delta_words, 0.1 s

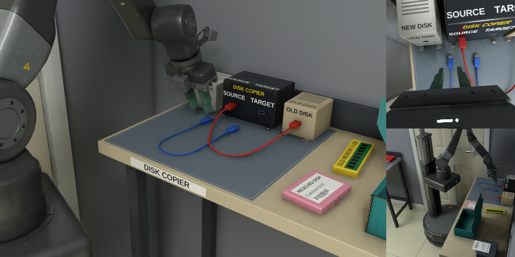R 19 402 1006, 24 92 29, 78 0 -63, 32. Camera 454, 0 42 91, 100 0 0

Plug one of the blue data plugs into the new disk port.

R right 4 down 13 away 5 cw 1
